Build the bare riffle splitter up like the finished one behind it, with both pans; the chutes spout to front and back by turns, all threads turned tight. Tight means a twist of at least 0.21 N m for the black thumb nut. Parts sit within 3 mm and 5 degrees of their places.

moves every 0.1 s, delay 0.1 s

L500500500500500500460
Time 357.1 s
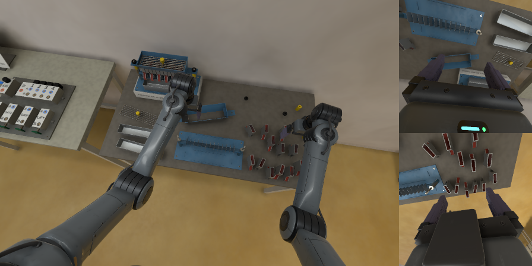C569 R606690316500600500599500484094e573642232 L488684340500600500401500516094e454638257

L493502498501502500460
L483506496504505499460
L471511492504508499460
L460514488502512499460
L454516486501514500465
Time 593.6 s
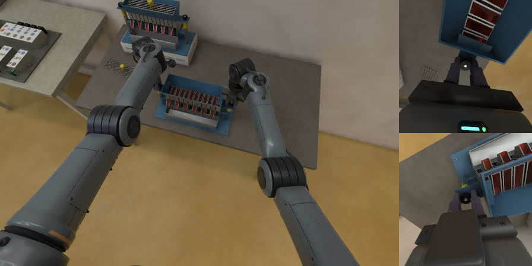C569 R535680351500600500422500562027e548619263 L450680375500600500468500405026e448604291

R500500500500557500500 L500501500500558500500
R500500500500557500500 L500501500500559500500
R500500500500558500500 L500501500500559500500
R500500500500558500500e490496501 L500501500500559500500
R500500500500557500500 L500501500500559500500
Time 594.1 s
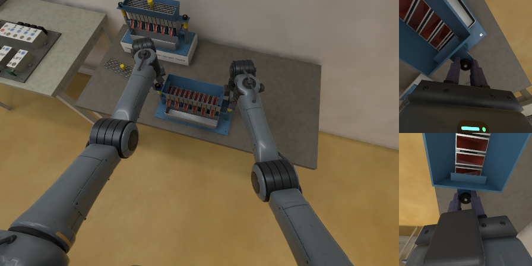C569 R535680351500600500521500598027e544620262 L450680375500600500401500486026e444613287

R500500500500557500500 L500501500500559500500
R500500500500558500500 L500501500501559500500
R500500500500558500500e488484508 L500501500501559500500
R500500500500557500500 L500501500500559500500
R500500500500557500500 L500501500500559501500
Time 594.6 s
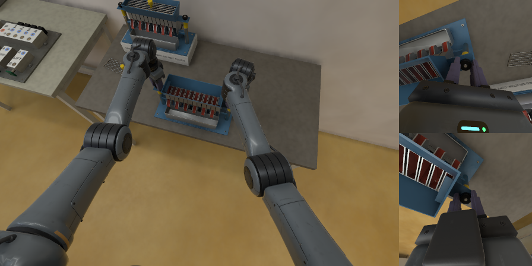C569 R535681351500600500597500525027e538613265 L451680375500600500444500583026e439615286

R500500500500558500500 L500501500500559500500
R500500500500558500500 L500501500500559500500
R500500500500557500500 L500501500501559500500
R500500500500557500500 L500501500501559500500
R500500500500558500500 L500501500500559500500
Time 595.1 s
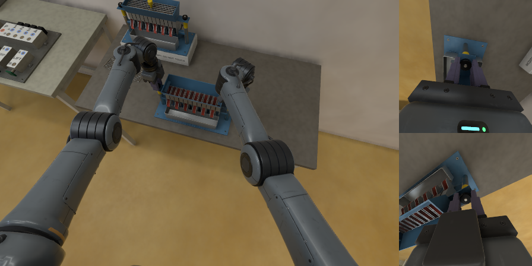C569 R535681351500600500566500424027e536603270 L450680375500600500549500587026e434606292

R500500500500558500500 L500501500500559500500
R500500500500554500510 L500501500500555500510
R500500500500533500508e500500500 L500501500500534500509
R500500500500511500500
hold
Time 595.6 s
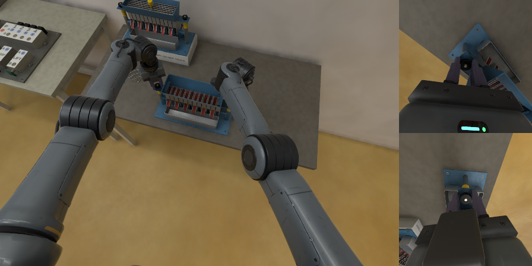C569 R535681351500600500497500400037e536599272 L450680375500600500595500531032e434599295

R500499501500496500500 L500500501500496500500
R500499500500475500500 L500500501500476500500
R500500500500453500500 L500500500500454500500e499515494
R500501499500444500500 L500500499500444500500
R501501499500443500500 L500500499500442500500
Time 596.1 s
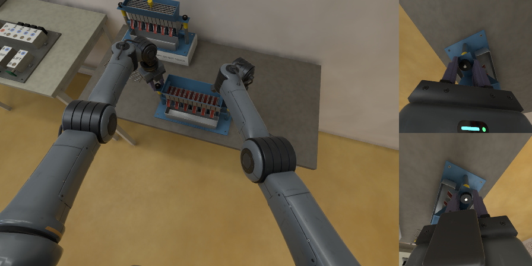C569 R535681351500600500544500410035e535601271 L450681375500600500570500571035e434601294

R500500500500442500500 L500500500500442500500
R500500501500442500500 L500501500500442500500
R500501500500442500500 L501501500500443500500
R500500499500442500500 L501500500500443501500
R500500500500442500500 L500500500500443501500
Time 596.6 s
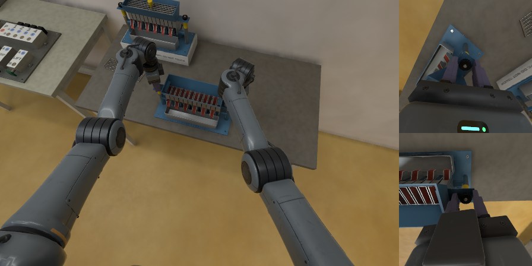C569 R535681351500600500599500510035e538613265 L450681375500600500457500590035e437613288

R500500500500443500500 L500500500500442500500
R500500500500443500500 L500500500500442500500
R500500500500442501500 L501500500500443500500
R501501500500443501500 L500500500500443500500
R500500500500443500500 L500500500500443500500
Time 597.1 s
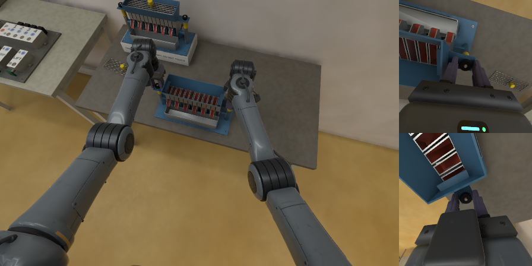C569 R535681351500600500535500594035e544620261 L450681375501600500400501502035e442615286

R500500500500443500500 L500500501500443501500
R500500501500443500500 L500500501500443501500
R500500501500443500500 L500499500500443500500
R500500500500442501500 L500500499500442500500
R500500500500443501500 L499500500500442500500
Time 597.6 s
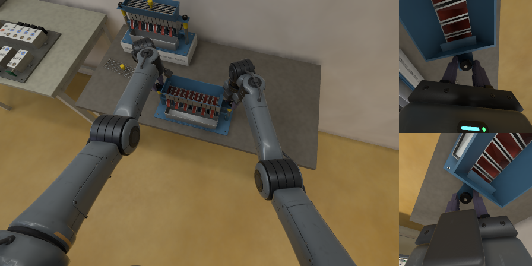C569 R535681351501600500440500580035e547620262 L450681375501600500444500417035e446610289

R500500500500447500475e506492506 L500499500500447500475
R500500500500467500500 L500499500499468500500
R500500500500489501500 L500500500499489500500
R500500500
hold
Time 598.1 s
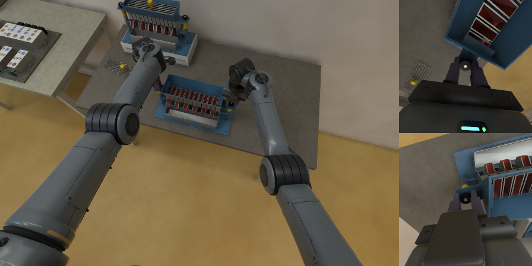C569 R535681351500600500404500529027e550617264 L450681375500600500504500400027e448601292

hold
R500500500500504500500 L500500500500504500500
R500500500500525500500 L500500500500525500500
R500500500500547500500 L500500500501547500500
R500500500500555500500 L500500500501556500500
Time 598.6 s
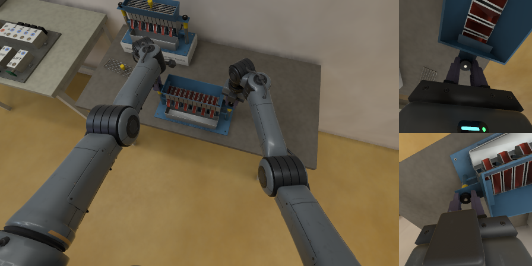C569 R535681351500600500422500562026e549619263 L450681375500600500467500405027e448605291

R500500500500557500500 L500500500500557500500
R500500500500558500500 L500500500500557500500
R500500500500557500500 L500500500500558500500
R500500500500557500500 L500500500500558500500
R500500500500557500500 L500500500501558500500
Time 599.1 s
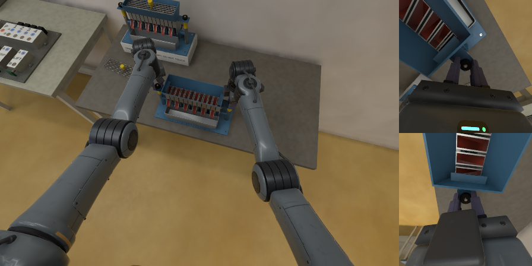C569 R535681351500600500520500598026e545620261 L450681375500600500401500486027e443614287

R500500500500557500500e489493503 L500500500500558500500
R500500500500557500500 L500500500500557500500
R500500500500557500500 L500500500500557500500
R500500500501557500500 L500500500500558500500
R500500500501557500500 L500500500500558500500
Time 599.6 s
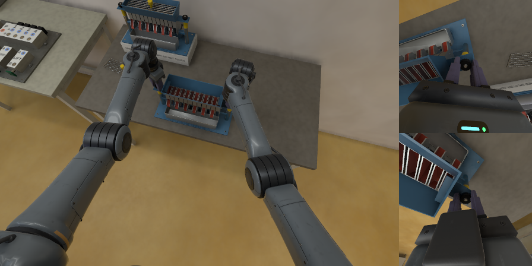C569 R535681351500600500596500527026e539615264 L451681375500600500443500582027e438615287

R500500500500558500500 L500500500500558500500
R500500500500557500500 L500500500500558500500
R500500500500553500500 L500500500500554500500
R500500499500533500500 L500500500500534500500
R500500499500512500500
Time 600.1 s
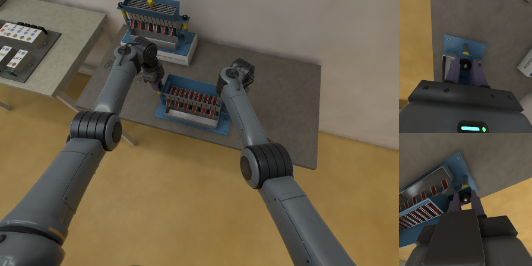C569 R535681351500600500580500441027e536607268 L450681375500600500530500595027e435608291

hold
hold
R500500500500511500500 L500500500500510500500
R500500500500520500500 L500500500500519500500
R500500500500518500500 L500500500500518500500
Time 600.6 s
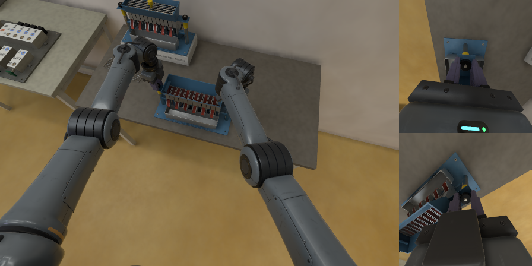C569 R535681351500600500571500430026e536606269 L450681375500600500543500590026e435606292

R500500500500513500500 L500500500500513500500
R500500500500508501500 L500500500500508500500
hold
R500500500500502500500
hold
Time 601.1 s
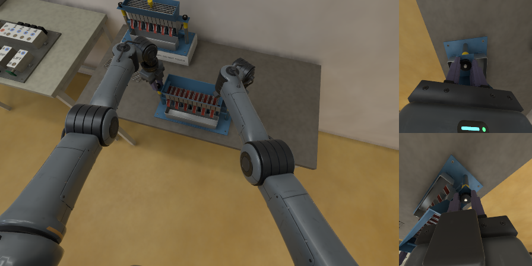C569 R535681351500600500560500420027e536604270 L450681375500600500556500583026e434604293

hold
R500500500500501500510 L500500500500501500510
R500500500500501500509
hold
hold
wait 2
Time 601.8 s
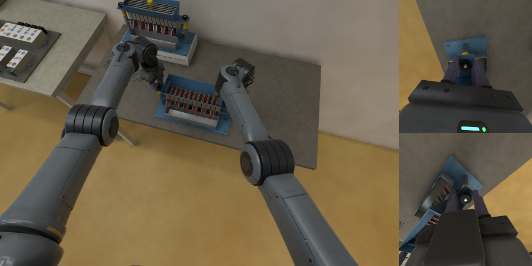C569 R535681351500600500559500419036e536604270 L450681375500600500556500583036e434604293

R500498500 L500498500500501500504
R500489500 L500489500
R502479500500499500500 L498479499500499499500
R512478499500494500500 L491478495500498499500
R524484497500489500500 L481485490500497500500e491518491
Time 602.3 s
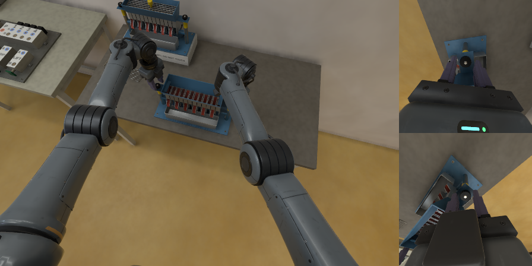C569 R536675351500600500561500420036e536604270 L450674375501600500556499583040e432606292

R537494493499484500500 L470498483500495500500
R546503492499479500500 L461508478499493500500
R550507491500476500500 L455512475499492500500
R551507491500475500500 L454513475499492500500
R551508489500475499500 L454514475499493500500
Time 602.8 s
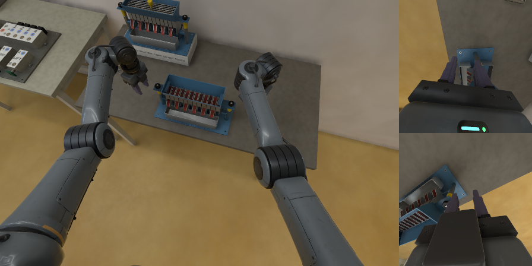C569 R558674347500600500585501448036e550614267 L430675365500600501546499589040e425620283

R551508488500474499500 L455513475500493500500e493524480
R549508485500473500500 L455513475500492501500e496526477
R549508483500473500500 L455514475499492501500e493522478
R547508480500472500500 L454513476499492500500e488515482
R544508476500470500500 L454512476500492500500e485511484
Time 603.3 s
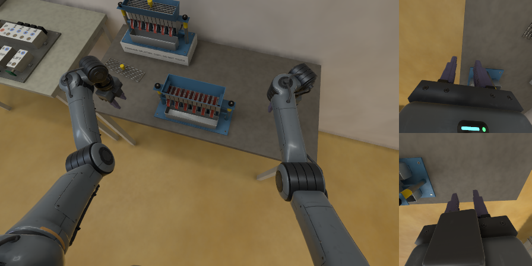C569 R583677340500600500600500491036e563623259 L407682353500600500534500594040e422630274

R541510471500469500500 L455512475500493501500e484509484
R539510466500469500500 L455513475500493501500e483510482
R532510461500468500500 L455513476500492500500e482509483
R523509456500469500500 L454512476500492500500
R512509452500471500500 L454512475500492500500
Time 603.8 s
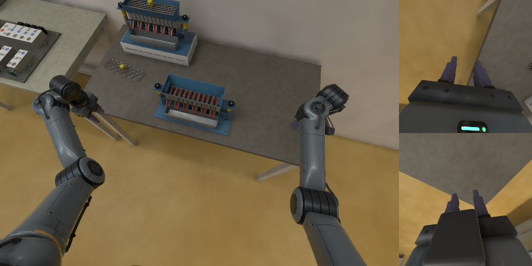C569 R606683320500600500584500554036e576639237 L380690338500600500518500598040e410636263

R503508450500473500500 L455512475500492500500
R496508449500475500500e499521450 L455512476500493500500
R492507449500477500500 L454513476500493501500
R489507450499479500500 L454512476500492501500
R487507450499480500500 L455512476500492500500
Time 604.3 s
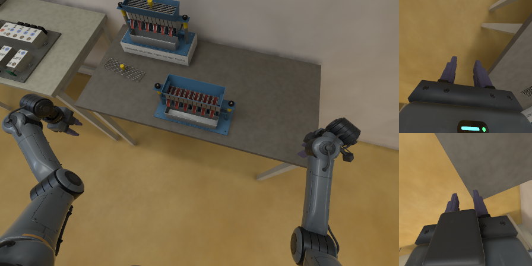C569 R606687292500600501548499587036e574651209 L354697325500600500504500600040e395635254

R485506452500481500500 L455512476500492500500
R485505455500483500500e487505454 L455512476500492500500
R488504465499487500500 L455512476500493501500
R492503477499491500500 L458511478500493501500
R496501489 L468509483500494501500
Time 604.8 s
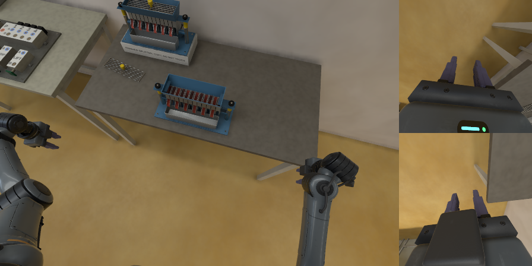C569 R599689269500600500519500598036e567653188 L329703311500600500489500599040e379627248

L478505489501496501500
R501500500500500500500 L489503495
L497501499500500500500
L500500500
hold
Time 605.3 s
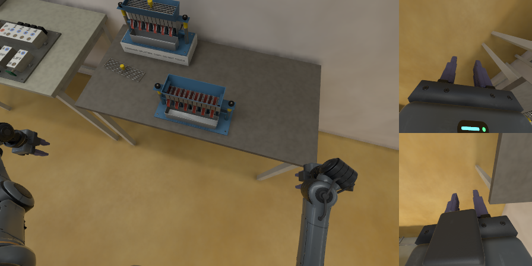C569 R598690267500600500517500599036e567653187 L321706307500600500484500599040e376624248

hold
B502504493
B506511481
B510518468
B514525457
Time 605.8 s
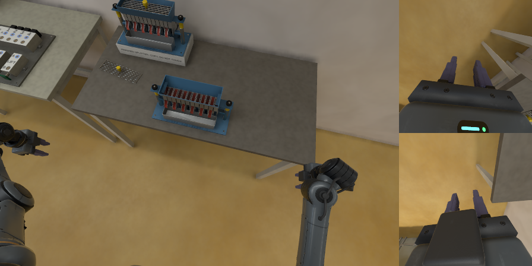C570 R599688263500600500518500598036e567652183 L322704306500600500485500599040e376622244

B518531446
B521535437
B523538431
B524540428
B525541426
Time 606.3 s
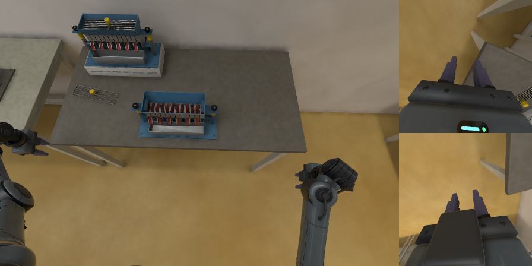C569 R595687268500600500520500598036e564651189 L320703317500600500488500599040e373621251

B525541427
B523539430
B521536436
B518531444
B515526454
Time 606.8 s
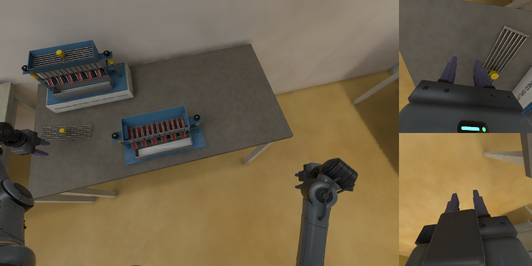C568 R601687271500600500519500598036e568650191 L324703316500600500486500599040e379621256

B511519465
B507512478
B503505491
hold
hold
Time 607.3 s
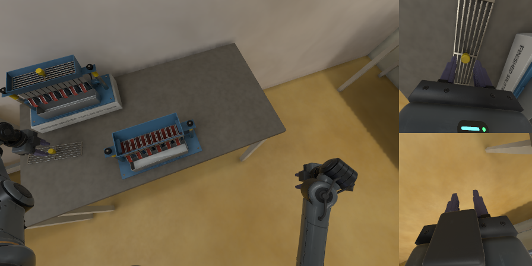C569 R599686271500600500515500599036e570649190 L322701306500600500482500598040e378620248

L501511500 B500500499
L501521502
L501525502
L500522500
L500513499
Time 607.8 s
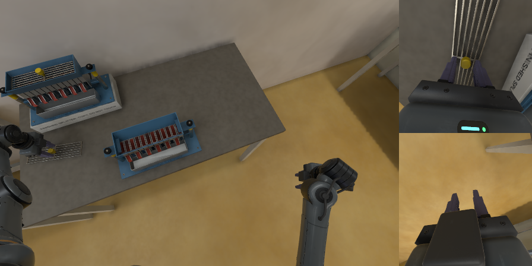C569 R599686271500600500516500599036e570649190 L322710307500600500483500598040e377618250

hold
hold
L500500500500500500472
hold
hold
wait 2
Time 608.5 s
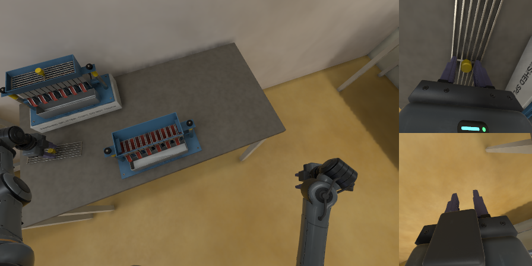C569 R599686271500600500516500599036e570649190 L322712306500600500483500598039e377617252

hold
hold
hold
L500499500
L500495500
L500490500
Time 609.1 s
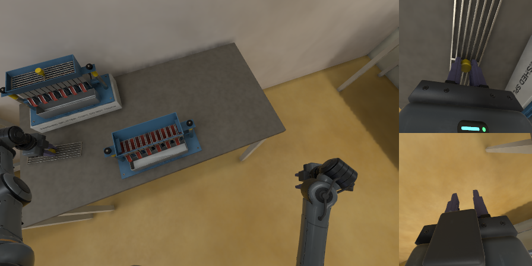C569 R600686271500600500516500599036e570649190 L322712306500600500483500598023e377617251

L499491501
L499495500
hold
hold
L499499501
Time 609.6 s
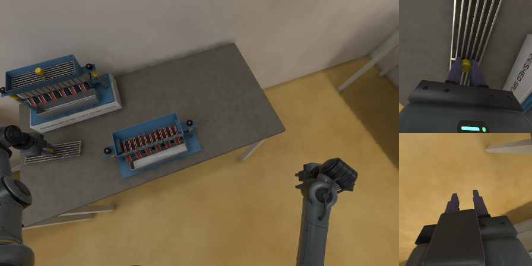C569 R599686271500600500516500599036e570649190 L322709306500600500483500598023e377618250

hold
R500498500 L499496501
R500493500e500493500 L499491500e500493499
R500485500e499484500 L500484500e501484500
R499479501e500479500 L500477501e501479500
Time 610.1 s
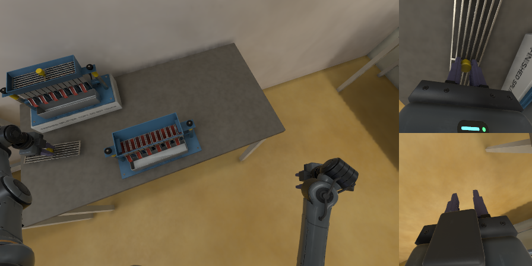C569 R600683271500600500516500599036e570647190 L322707306500600500483500598023e377616250

R499475501e502479500 L499473501e500480498
R500475500e502480500 L499474500e500481498
R500479500e500480500 L500479500e500481499
R500481500e500480500 L500480500e500480500
R500481500e500480500 L500480500e500480500
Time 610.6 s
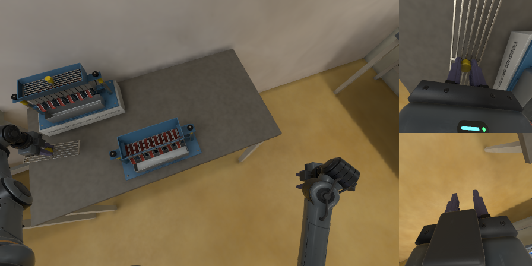C569 R600682271500600500516500599036e570647190 L322706307500600500483500599023e377616250

R500480500e500480500 L499479500e500480500
R499481500e499480500 L500480500e500480500
R499486501e497480500 L500484501e500479502
R500493500e497487500 L499492500e500485503
R500498500 L499497500
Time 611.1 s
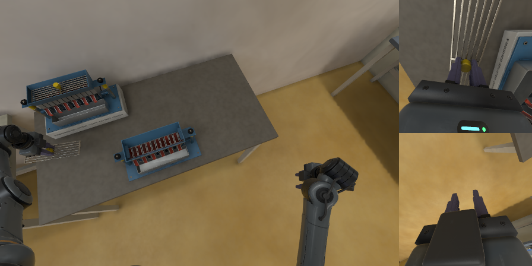C568 R600688275500600500516500599036e569651194 L322711312500600500483500599023e377620255

L500499500
hold
hold
hold
R499501500
Re497494500 L499499501e500491504
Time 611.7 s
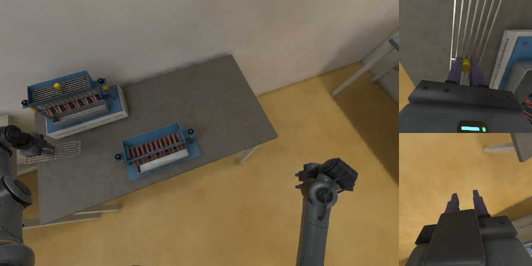C569 R599685271500600500516500599036e569649190 L322709306500600500483500598023e377618250

Re494489500 Le500483508
Re492486500 L499499501e500478510
R500501500e492486501 Le500477511
Re492486501 Le501477512
Re494488501 L499498500e502480511
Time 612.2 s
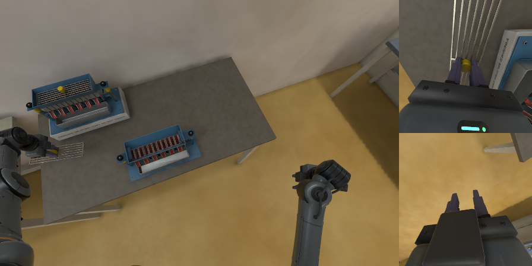C569 R602692270500600500516500599036e569650189 L324716306500600500483500598023e379616254

R500499500 Le503487509
R500499500
L500499501
hold
hold
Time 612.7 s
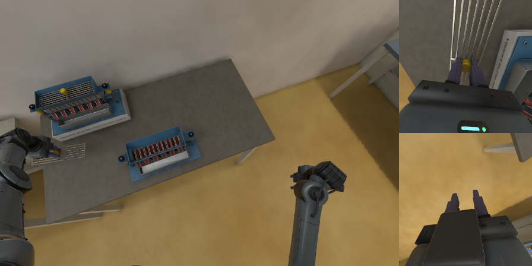C568 R598696271500600500516500599036e563651191 L321720309500600500484500599023e377614260

L508496506500499500500e504513491
L521494511e513529481
L536492514500499500500e521536478
L544489517500498499500e527534482
L546487519500498499500e530529490
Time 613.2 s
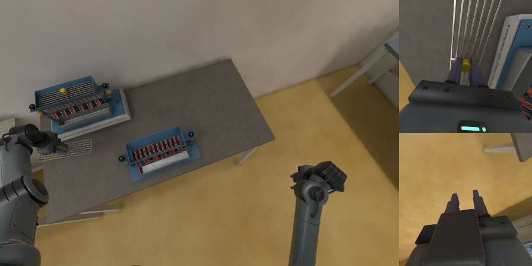C569 R601698269500600500516500599036e566653189 L338718312500600500481500598023e388630249

L547487520500498500500e531523495
L547487520500498500500e531519499
L548488520500498499500
L548487520500498499500
L548487519500498500500
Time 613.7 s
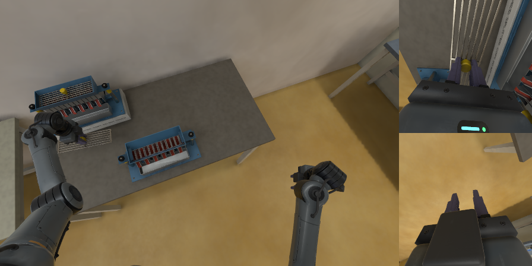C569 R601698269500600500516500599036e566653189 L364712323500600500477500597023e405640248

L549487517500498500500
L549487516500498500500
L549487515500498500500
L549487514500498499500
L549487512500498499500
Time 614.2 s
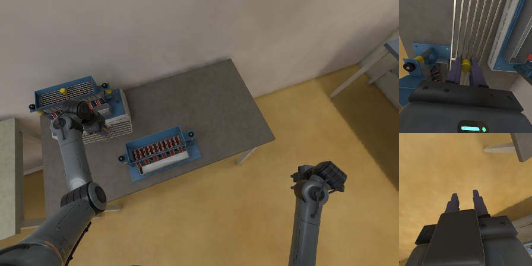C569 R601698269500600500516500599036e566653188 L391705331500600500473500596023e420644249

L550487511500498500500
L551487509500498500500
L551487507500498500500
L550487504501498500500
L549487500502498500500
